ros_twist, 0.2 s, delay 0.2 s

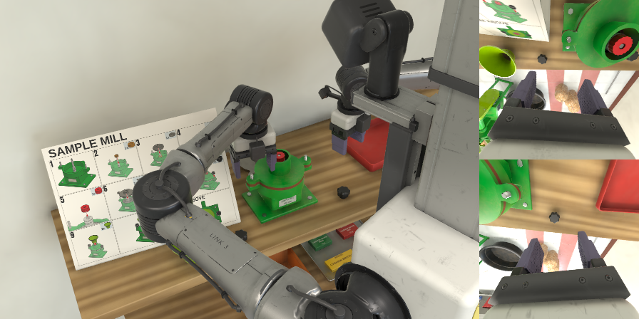R 425 -324 170, 0 0 -100, -2 -100 0, 60. L 511 -74 196, 0 0 -100, -48 -88 0, 72. Base. Camera -195 603 1026, 57 -52 -64, -70 -72 -5

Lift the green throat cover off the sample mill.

right_twist: {linear: {x: 0.002, y: -0.002, z: 0.010}, angular: {x: 0.00, y: 0.00, z: -0.09}}
right_gripper: {position: 0.060}
left_twist: {linear: {x: 0.034, y: -0.191, z: -0.039}, angular: {x: 0.00, y: 0.00, z: 0.00}}
left_gripper: {position: 0.072}
cmd_vel: {linear: {x: 0.000, y: 0.000}, angular: {z: 0.00}}
